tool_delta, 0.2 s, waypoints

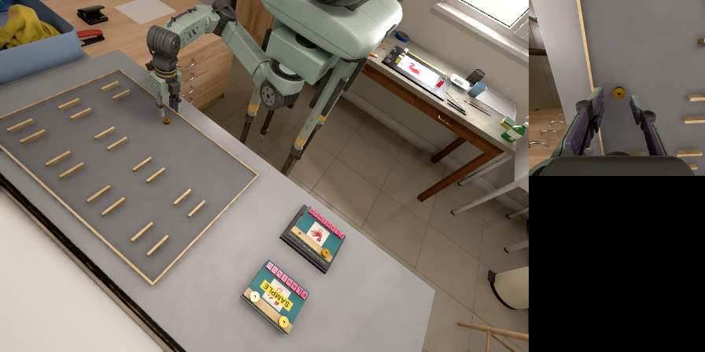R -165 697 705, 1 100 0, -63 0 -78, 43. Base. Camera 1554, 21 80 55, 97 -26 0

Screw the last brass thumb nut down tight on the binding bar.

R495501519500499499500 B500500500
